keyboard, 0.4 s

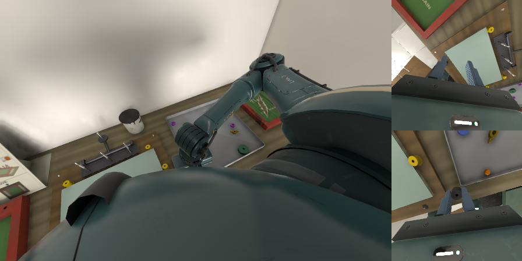R -11 462 166, -1 100 1, 92 0 38, 24. L -449 321 -8, 0 100 -2, 24 2 97, 45. Base. Head -31 53. Camera 1365, 0 80 60, 100 0 0

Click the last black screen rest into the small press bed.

R> x24 B -17 51 2.7
